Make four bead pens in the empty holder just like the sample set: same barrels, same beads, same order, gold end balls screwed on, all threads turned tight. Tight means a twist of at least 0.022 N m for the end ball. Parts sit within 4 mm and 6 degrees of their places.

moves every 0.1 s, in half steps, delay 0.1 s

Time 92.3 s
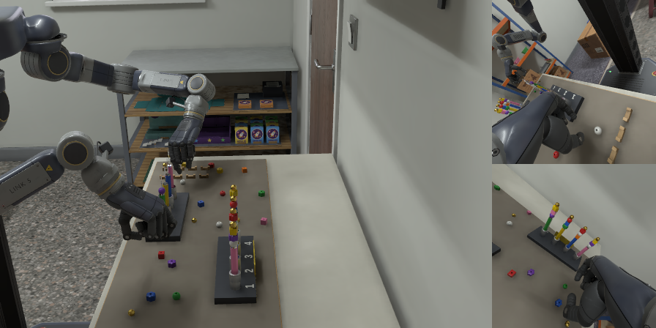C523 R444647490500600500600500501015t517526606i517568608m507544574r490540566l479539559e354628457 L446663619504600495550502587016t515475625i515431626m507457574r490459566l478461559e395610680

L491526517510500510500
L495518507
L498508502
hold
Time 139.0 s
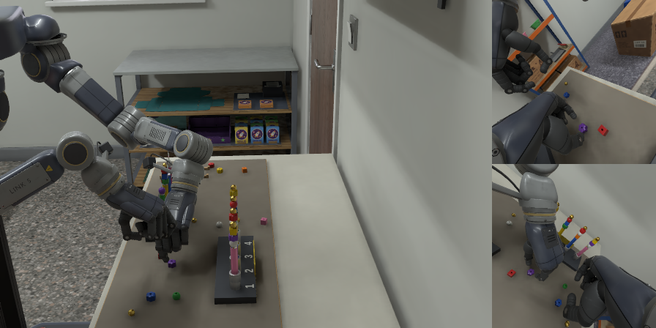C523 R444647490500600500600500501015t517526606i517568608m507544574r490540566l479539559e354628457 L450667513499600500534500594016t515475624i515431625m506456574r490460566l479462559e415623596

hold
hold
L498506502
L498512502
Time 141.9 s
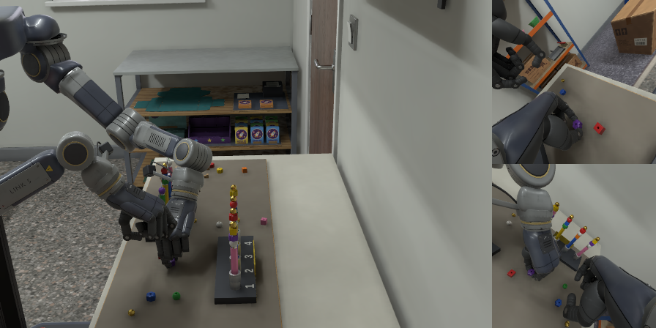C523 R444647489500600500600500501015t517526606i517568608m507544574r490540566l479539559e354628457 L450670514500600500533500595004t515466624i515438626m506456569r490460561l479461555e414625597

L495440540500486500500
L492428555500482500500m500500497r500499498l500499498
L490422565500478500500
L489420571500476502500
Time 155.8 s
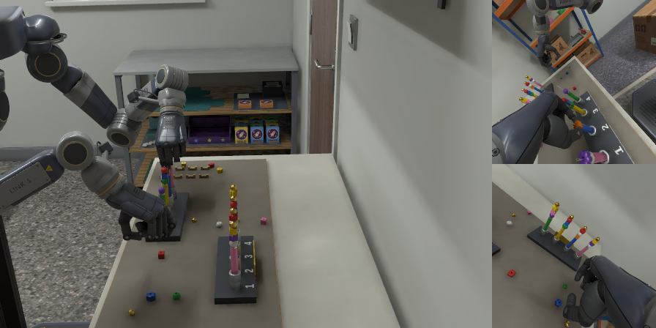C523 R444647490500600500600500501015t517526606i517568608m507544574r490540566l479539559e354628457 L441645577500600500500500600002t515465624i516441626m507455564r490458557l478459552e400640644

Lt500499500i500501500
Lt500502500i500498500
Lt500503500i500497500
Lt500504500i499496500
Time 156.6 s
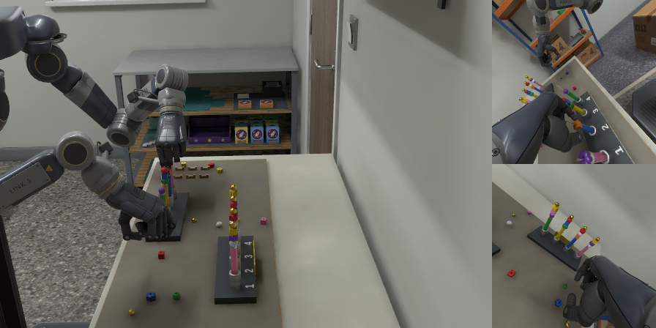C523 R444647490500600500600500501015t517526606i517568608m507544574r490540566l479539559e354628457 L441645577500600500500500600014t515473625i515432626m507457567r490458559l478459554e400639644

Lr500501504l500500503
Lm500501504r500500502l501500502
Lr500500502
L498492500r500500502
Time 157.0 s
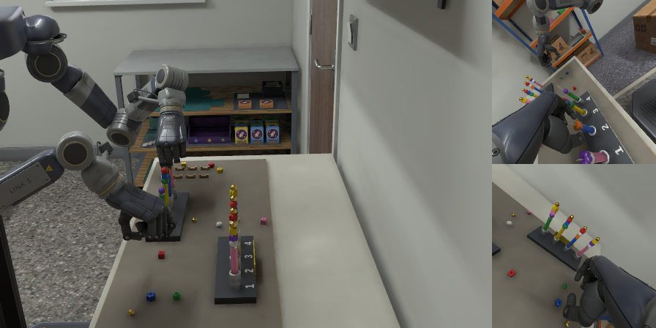C523 R444647490500600500600500501015t517526606i517568608m507544574r490540566l479539559e354628457 L441645577500600500500500600015t515474625i515431625m507458572r490460564l479460558e400639644

L498482500m500499501l500500501
L500468500m500499501l500500501
L507456497e532470504
L518462489m500499501e536468501
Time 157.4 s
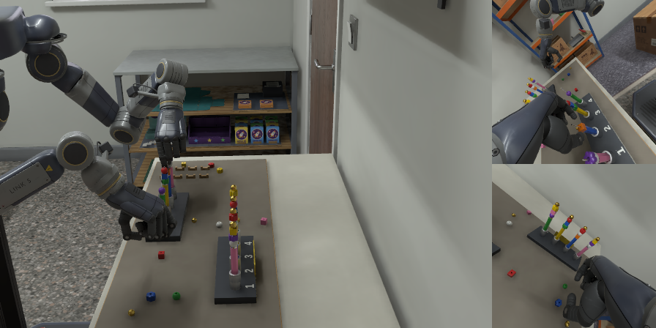C523 R444647490500600500600500501015t517526606i517568608m507544574r490540566l479539559e354628457 L442638576500600500500500600015t515474625i515431625m507457573r490460566l479461559e405636644

L532484480
L546514472
L558544464
L565562459
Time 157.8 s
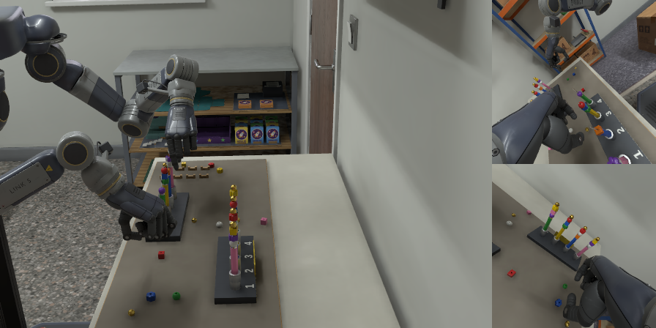C523 R444647490500600500600500501015t517526606i517568608m507544574r490540566l479539559e354628457 L452641570500600500500500600015t515474625i515431625m507457574r490460566l479461559e411632641

L567568460
L567570460
L564572461
L557566466
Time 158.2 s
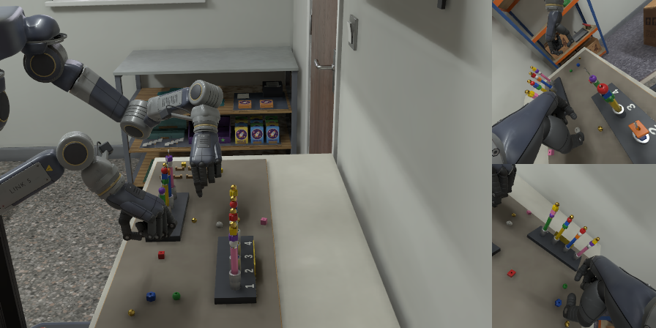C523 R444647489500600500600500501015t517526606i517568608m507544574r490540566l479539559e354628457 L467656560499600501500499600015t515474625i515431625m507457574r490460566l479461559e415629632

L544558474
L528546483
L516530493
L505516497
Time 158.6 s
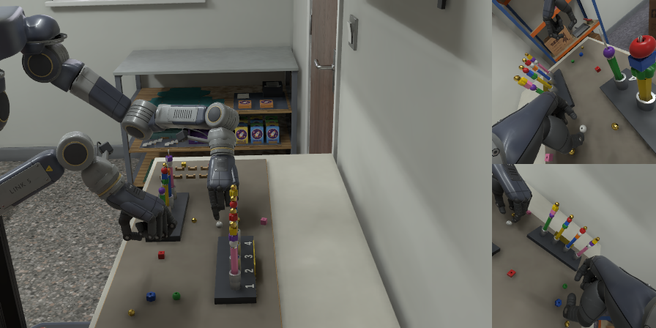C523 R444647489500600500600500501015t517526606i517568608m507544574r490540566l479539559e354628457 L474667556500600501500499600015t515474625i515431625m507457574r490460566l479461559e417628626

hold
L498500502
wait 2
L497504504
L497512504
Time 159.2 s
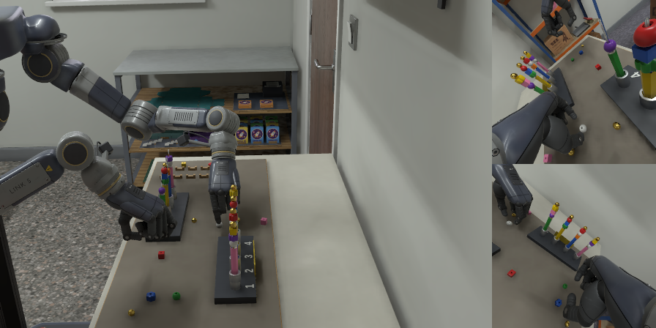C523 R444647489500600500600500501015t517526606i517568608m507544574r490540566l479539559e354628457 L475668555500600500500500600015t515474625i515431625m507457574r490460566l479461559e417628626

L500520502
L498522502
L498518502
L498512502
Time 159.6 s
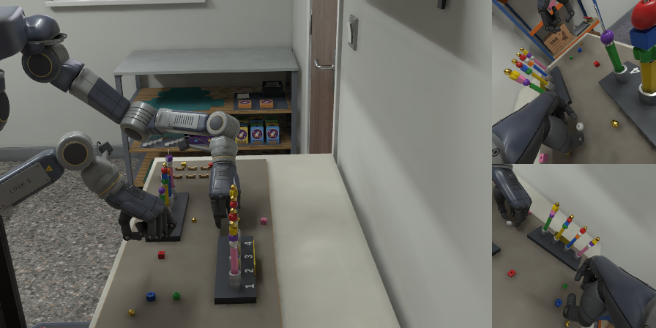C523 R444647489500600500600500501015t517526606i517568608m507544574r490540566l479539559e354628457 L475672556500600500500500600015t515474625i515431625m507457574r490460566l479461559e416629626

L498506502
hold
hold
Lt500494500i499504500
hold
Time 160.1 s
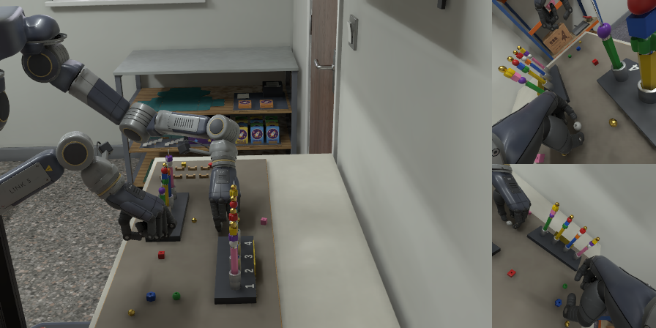C523 R444647489500600500600500501015t517526606i517568608m507544574r490540566l479539559e354628457 L475673556500600500500500600015t515474625i515432625m507457574r490460566l479461559e415630626

Li500505500
Lt500494500i501506500
Lt500494500
Li501506500
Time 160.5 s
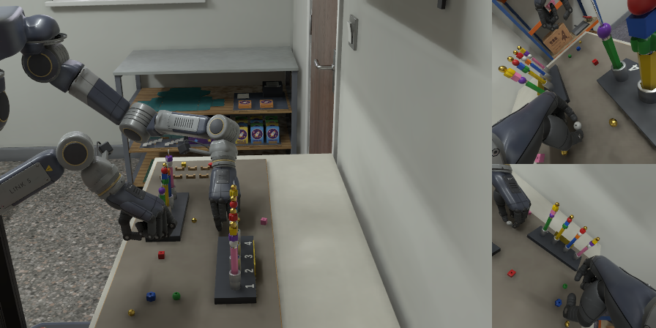C523 R444647489500600500600500501015t517526606i517568608m507544574r490540566l479539559e354628457 L475673556500600500500500600007t515468625i515436626m507457574r490460566l479461559e415630626

Lt500494500i501507500
Lt501496498i501506498
Lt501492497i501509497m500500497r500500497l500500498
hold
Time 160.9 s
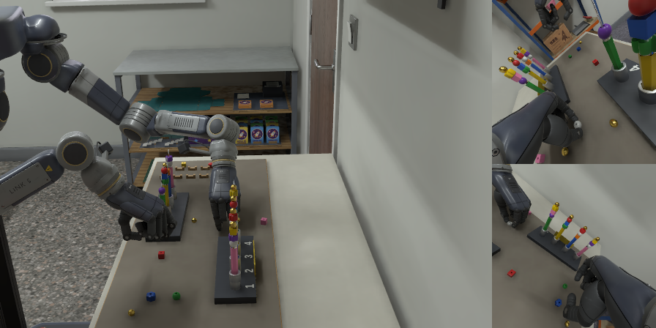C523 R444647489500600500600500501015t517526606i517568608m507544574r490540566l479539559e354628457 L475673556500600500500500600003t515466625i516439626m507457574r490460566l479461559e415630626

L498498502t500494498i500505498m500500497r500500497l501500497
L498492502i501506498m500500497r500500497
L493480505500498500500t500495499i501505499m500500497r500500497l501499498
L486466510500496500500t500496499r500499498l500499498e499498518
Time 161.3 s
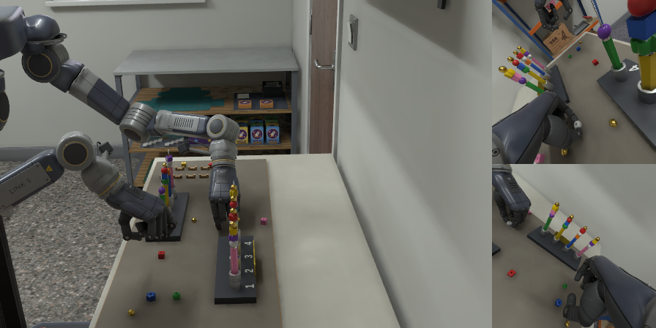C523 R444647489500600500600500501015t517526606i517568608m507544574r490540566l479539559e354628457 L474672556500600500499500600003t515466624i515439625m507456570r490460562l479461556e415630626

L475452516500494500500e492502529
L463438524500490500500e485510534
L452428530500486500500e479516537
L442422536500482502500e477516538
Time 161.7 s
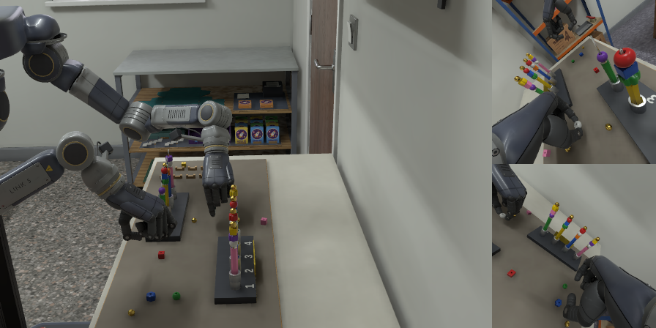C523 R444647490500600500600500501015t517526606i517568608m507544574r490540566l479539559e354628457 L468661560500600500493500600003t515466625i516439626m507456568r490459560l479460555e412632634

L438420539500482502500t500494498
L436420539500482500500m500500499
L436422537500482502500t501492498i501508498m500500498r500499499l500500499
L438426539500482502500t500492498i501509497r499499498
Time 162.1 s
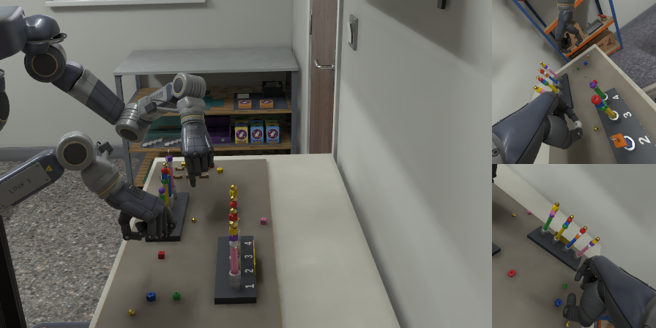C523 R444647490500600500600500501015t517526606i517568608m507544574r490540566l479539559e354628457 L455643568501600500479501598003t515466624i516439626m507456568r490459560l479460555e407635641

L442436536502482502500m500499498l500499498
L450452529502486502500r500500498
L463468522500490502500i501507498m500499498
L479486514500494502500
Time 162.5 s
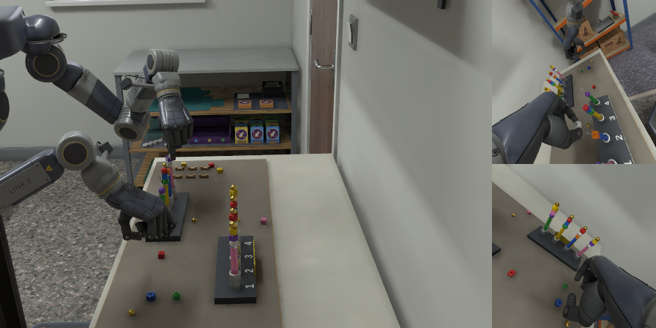C523 R444647490500600500600500501015t517526606i517568608m507544574r490540566l479539559e354628457 L444631575501600500467500594003t515466625i515440626m507455566r490458558l478459553e406635644

L489496506
L495498503
hold
hold
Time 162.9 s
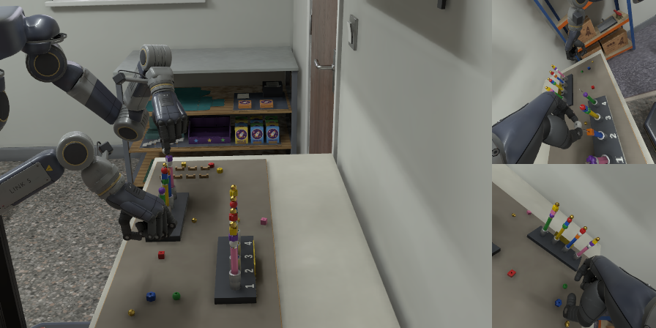C523 R444647490500600500600500501015t517526606i517568608m507544574r490540566l479539559e354628457 L442630576500600500465500594003t515466624i515439626m507455564r490458558l478459552e406635644

L497502504
L499508506
L499512506
L497514506
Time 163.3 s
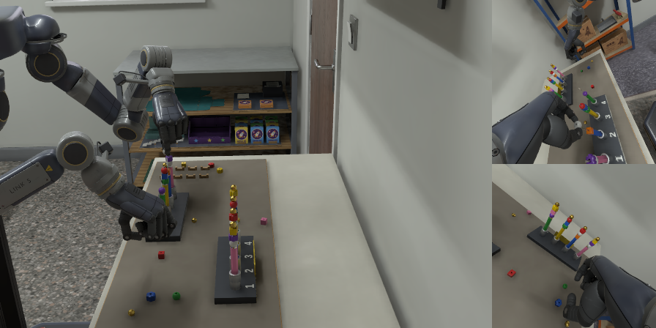C523 R444647490500600500600500501015t517526606i517568608m507544574r490540566l479539559e354628457 L442631577500600500465500594003t515466624i515439626m507455564r490458558l478459552e404636644

L497516506
L497520504
L498528502
L496532499e477516504
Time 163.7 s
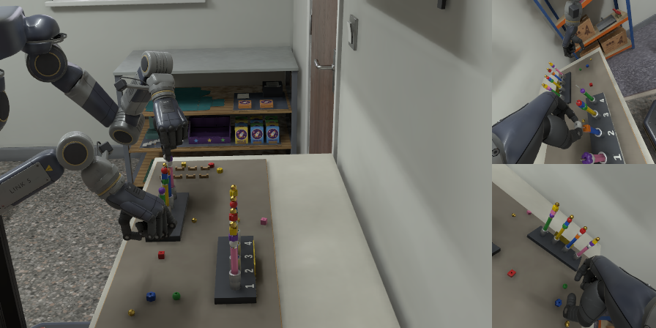C523 R444647490500600500600500501015t517526606i517568608m507544574r490540566l479539559e354628457 L442636577500600500465500594003t515466624i515439626m507455564r490458558l478459552e400639644

L496528499
L498520502
L498512502
hold
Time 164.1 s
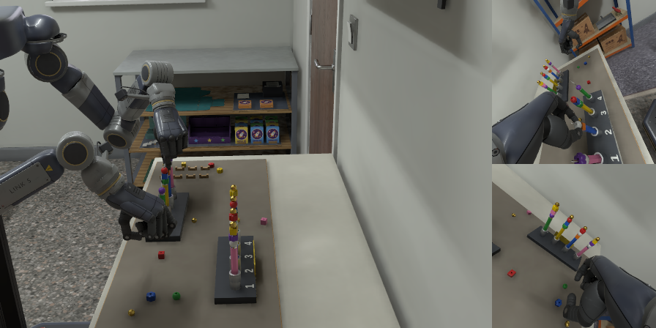C523 R444647490500600500600500501015t517526606i517568608m507544574r490540566l479539559e354628457 L441641577500600500465500594003t515466624i515439626m507455564r490458558l478459552e397641644

hold
Lt501494498i501506498
Lt500498500i500502500
Lt500501500i500499500
Lt500502500i500498500
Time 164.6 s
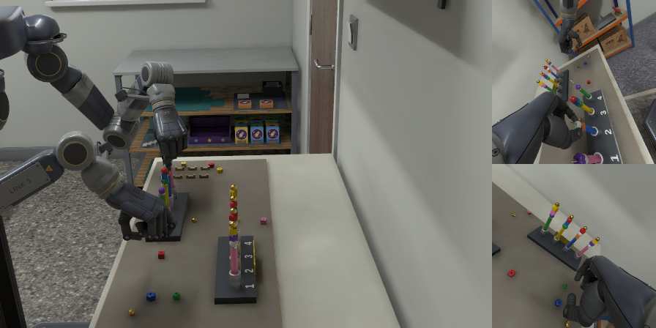C523 R444647490500600500600500501015t517526606i517568608m507544574r490540566l479539559e354628457 L441641577500600500465500594005t515466625i515439626m507455564r490458558l478459552e397641644

Lt500503500i500497500
Lt500504500i500496500
Lt500507500i499494500m500500502r500500502l500502502
Lm500503505l500501504
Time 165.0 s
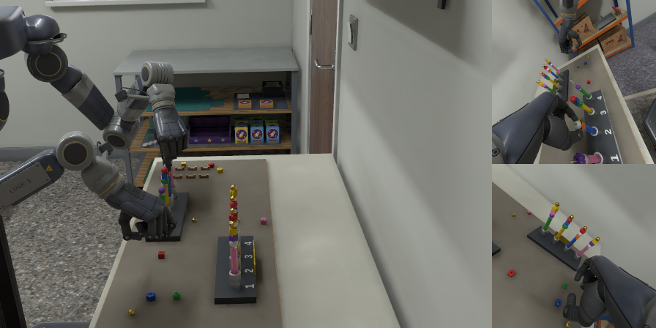C523 R444647490500600500600500501015t517526606i517568608m507544574r490540566l479539559e354628457 L441641577500600500465500594010t515470625i515435626m507455564r490458558l478459552e397641644

Lm499501504r500501506
Ll500500503
Lm500500502r500501505
Lm500500502r500501503l500500502
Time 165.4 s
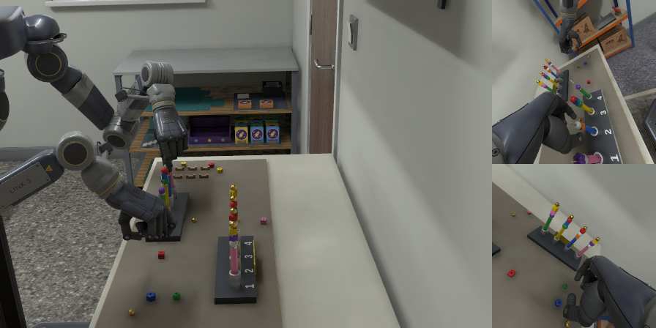C523 R444647490500600500600500501015t517526606i517568608m507544574r490540566l479539559e354628457 L441641577500600500465500594016t515475625i515431626m506456569r490459563l478460557e397641644

Lm500500502r500500502
Lm500500502r500500501
L498496502m500500502l501501502
L498484502m500500502
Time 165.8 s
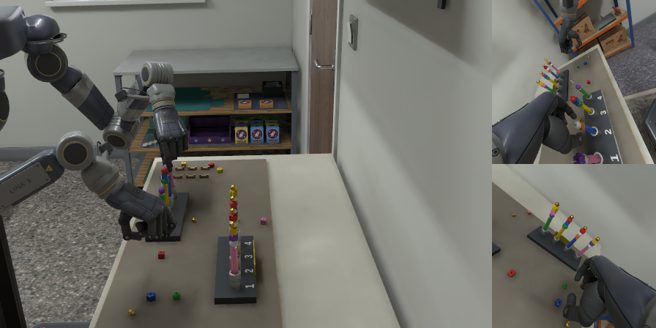C523 R444647490500600500600500501015t517526606i517568608m507544574r490540566l479539559e354628457 L441641577500600500465500594016t515475625i515431626m507457571r490460566l478460559e397641644

L500470502m500500502l501501501
L500450508500496498500m500500502
L503438519500492500500
L511448541500486500500m500499501
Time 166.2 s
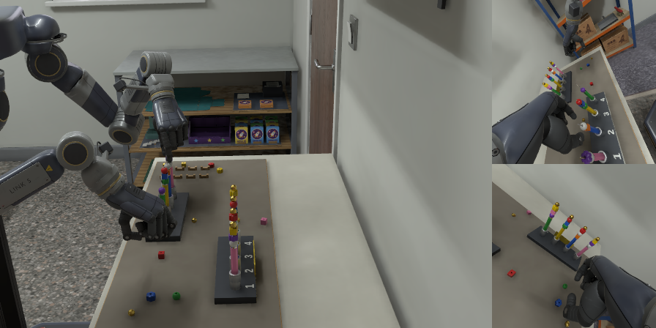C523 R444647490500600500600500501015t517526606i517568608m507544574r490540566l479539559e354628457 L442631579500600500462500593016t515475625i515431626m507457573r490460566l479461560e403636645

L516470564500480500500e500480541
L521498583500474500500e471494556
L525522594500470500500e451514544
L525540596500468500500e438530525
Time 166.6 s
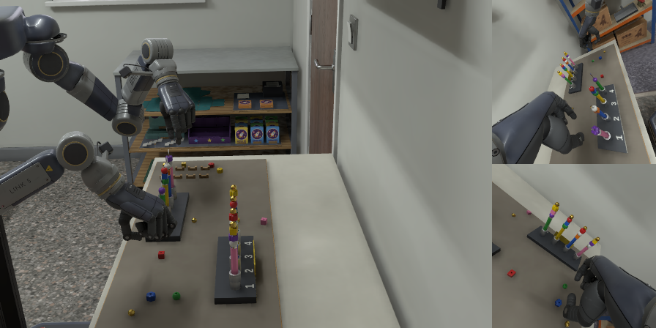C523 R444647490500600500600500501015t517526606i517568608m507544574r490540566l479539559e354628457 L447630596500600500446500584016t515475625i515431626m507456574r490460566l479461560e398635655

L525546594500468500500
L526548590500470500500
L526550590502470500500
L525550592502468500500
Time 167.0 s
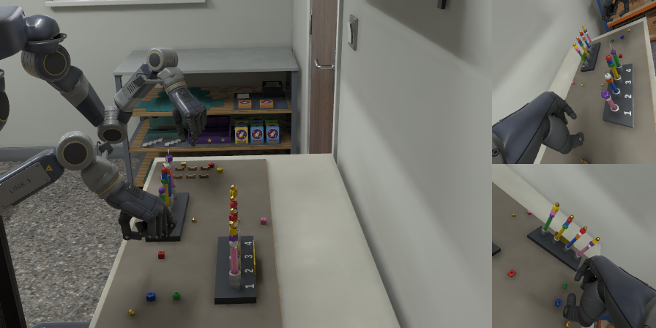C523 R444647490500600500600500501015t517526606i517568608m507544574r490540566l479539559e354628457 L453641616500600500427500568016t515475625i515431626m507456574r490460566l479461560e385643656

L525550592500468500500
L525550592500470498500
L524550590502470498500
L524550588502470500500
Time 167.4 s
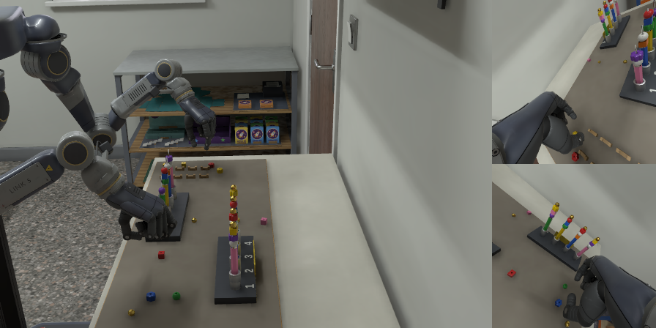C523 R444647490500600500600500501015t517526606i517568608m507544574r490540566l479539559e354628457 L459652637500600500413500549016t515475625i515431626m507456574r490460566l479461560e377647654

L523550582500472500500
L516552564500478498500
L510550545502484498500
L506538523
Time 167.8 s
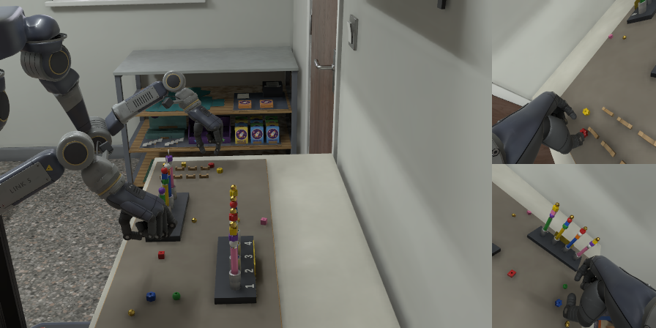C523 R444647490500600500600500501015t517526606i517568608m507544574r490540566l479539559e354628457 L463664651500600500406500534016t515475625i515431626m507456574r490460566l479461560e373649652

L500524508
L498510502
L498502500
L498500498500498500500
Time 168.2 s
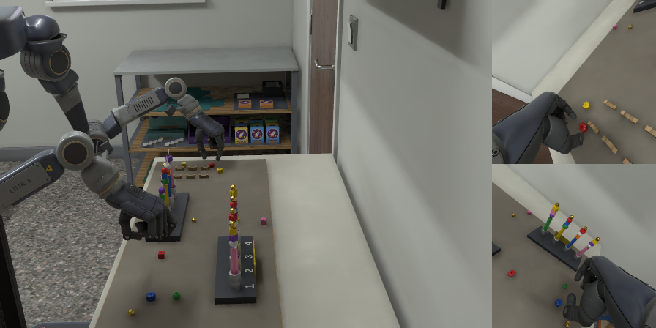C523 R444647490500600500600500501015t517526606i517568608m507544574r490540566l479539559e354628457 L464667652500600500406500533016t515475625i515431626m507456574r490460566l479461560e372649651

hold
hold
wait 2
L498504502
L498512502
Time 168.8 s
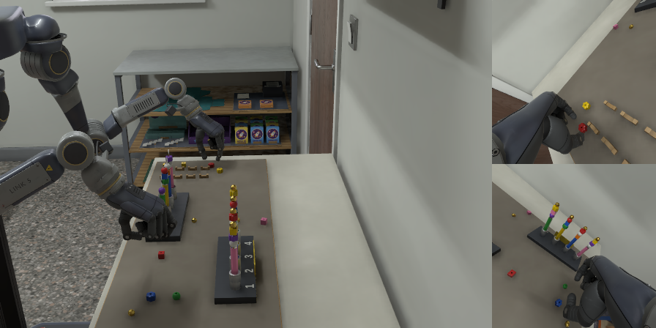C523 R444647490500600500600500501015t517526606i517568608m507544574r490540566l479539559e354628457 L464667652500600500405500532016t515475625i515431626m507456574r490460566l479461560e372650651

L498520500
L498524500
L498518500
L498512500
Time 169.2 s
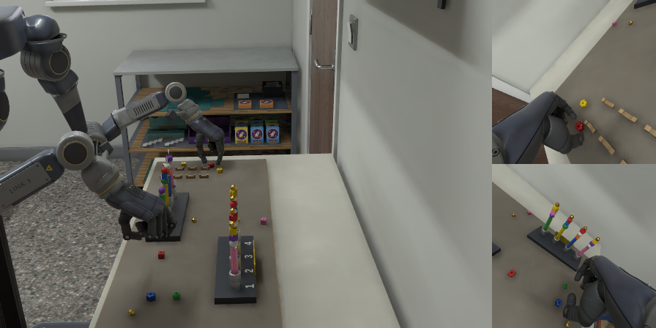C523 R444647490500600500600500501015t517526606i517568608m507544574r490540566l479539559e354628457 L464672652500600500405500532016t515475625i515431626m507456574r490460566l479461560e371651649

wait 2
L498500502i500501500
hold
Lt501495500i501507500
Lt501494500
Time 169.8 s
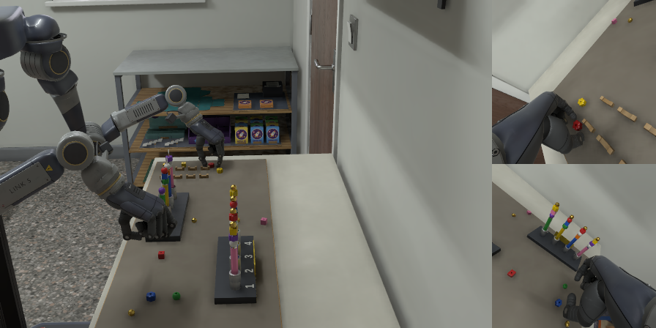C523 R444647490500600500600500501015t517526606i517568608m507544574r490540566l479539559e354628457 L464673652500600500405500532015t515474625i515431626m507456574r490460566l479461560e370651649

Lt500494500i501508500
Lt500495500i501509499
Lt500495500i501509499
Lt500495500i501508499
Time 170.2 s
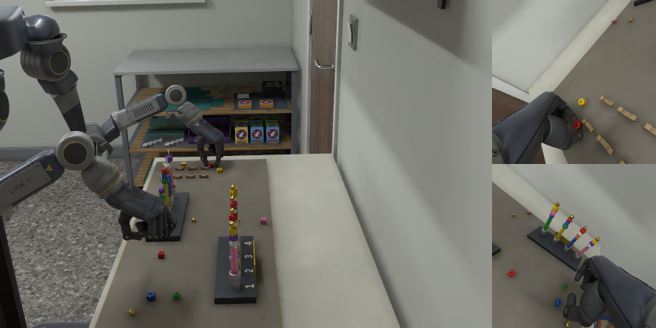C523 R444647490500600500600500501015t517526606i517568608m507544574r490540566l479539559e354628457 L464673652500600500405500532006t515468625i516439626m507456574r490460566l479461560e370651649

Lt500496498i500506498
Lt500492497i501509497m500500497r500500497l500500498
Lt501492497
L500494500t501490497i502510497m500500497l501500497
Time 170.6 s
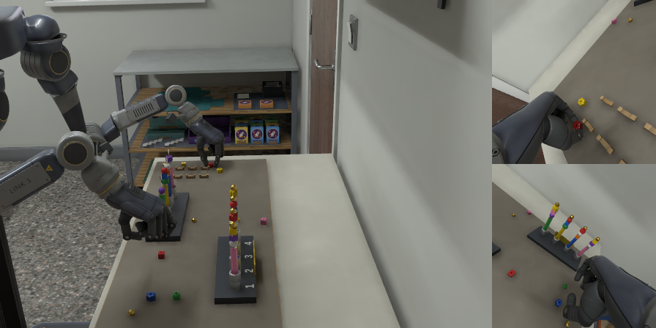C523 R444647490500600500600500501015t517526606i517568608m507544574r490540566l479539559e354628457 L464673652500600500405500532005t515468624i515440626m507456572r490460564l479461558e370651649

L498486500t501491498m500500497r500500497l501500497
L497474493500502498500
L495462485500506500500m500500497r500500497l500500498
L490450468500510500500m500500497r500500497l500500498
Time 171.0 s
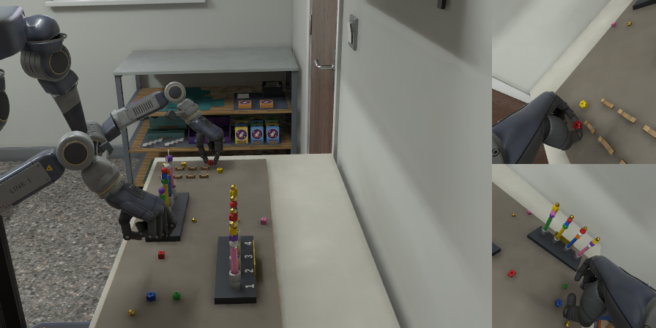C523 R444647490500600500600500501015t517526606i517568608m507544574r490540566l479539559e354628457 L463668650500600500406500534005t515468625i516440626m507456569r491460561l479461555e372650650

L483444448500514500500
L478442431500518500500m500500497r499499498l500499498
L475444418500522500500
L474444412498524500500
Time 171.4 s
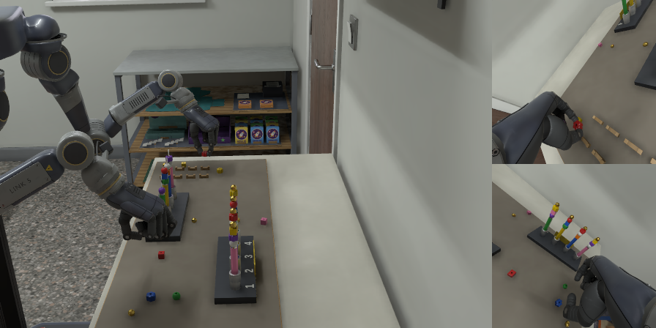C523 R444647490500600500600500501015t517526606i517568608m507544574r490540566l479539559e354628457 L459656636500600501411500546005t515468625i516440626m507456565r490459558l479460553e375649651

L474444412498524500500e530486514
L472446411500524502500r500499499l500499499e538480515
L472446411500524502500e545478510
L474444412498526500500
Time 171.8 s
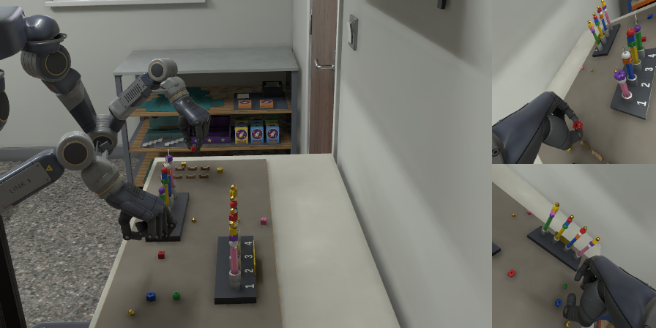C523 R444647490500600500600500501015t517526606i517568608m507544574r490540566l479539559e354628457 L453644616500600501421500562005t515468625i516440626m507456565r490458558l478459552e383645653

L474444412498526500500
L474448412500524500500
L472452409500524500500
L473460407498524502500
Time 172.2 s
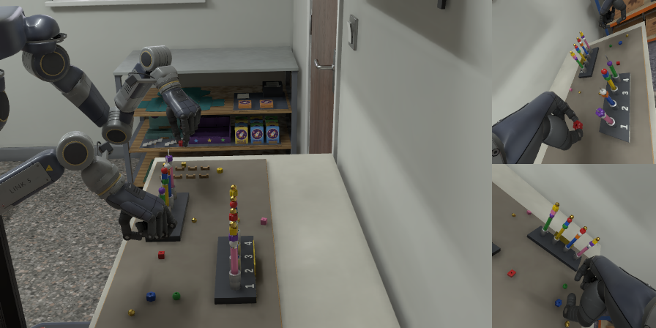C523 R444647490500600500600500501015t517526606i517568608m507544574r490540566l479539559e354628457 L447632596500600501435500576005t515468625i516440626m507456565r490458557l478459552e396639652

L472470409498524502500
L476486424500522500500
L480500441500518500500
L488506465498510500500
